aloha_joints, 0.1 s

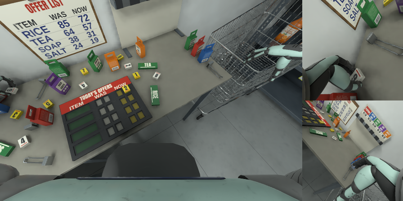R joints 83 116 -81 121 129 -48 -6, 420 -379 189, 0 0 -100, 83 56 0, 81, tips 13 -10 103, 18 89 104, 3 90 105. L joints 44 102 -75 73 147 -24 -39, 434 671 35, 0 14 -99, -100 -1 0, 24, tips 13 -18 104, 17 -55 105, 4 -55 105. Torso joints 219. Base. Head 0 54. Camera 142 1 501, 45 0 -89, 0 -100 0
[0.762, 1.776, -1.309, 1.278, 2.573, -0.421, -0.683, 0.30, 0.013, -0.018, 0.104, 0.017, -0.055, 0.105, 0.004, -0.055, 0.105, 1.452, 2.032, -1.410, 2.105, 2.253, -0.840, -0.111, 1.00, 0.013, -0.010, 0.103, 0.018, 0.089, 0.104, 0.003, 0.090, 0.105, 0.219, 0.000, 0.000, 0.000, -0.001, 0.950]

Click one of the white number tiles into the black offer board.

[0.797, 1.873, -1.292, 1.416, 2.525, -0.457, -0.631, 0.12, 0.015, -0.040, 0.098, 0.017, -0.042, 0.100, 0.004, -0.048, 0.102, 1.452, 2.033, -1.411, 2.105, 2.254, -0.839, -0.113, 1.00, 0.013, -0.010, 0.103, 0.018, 0.089, 0.104, 0.003, 0.090, 0.105, 0.219, 0.000, 0.000, 0.000, -0.001, 0.950]
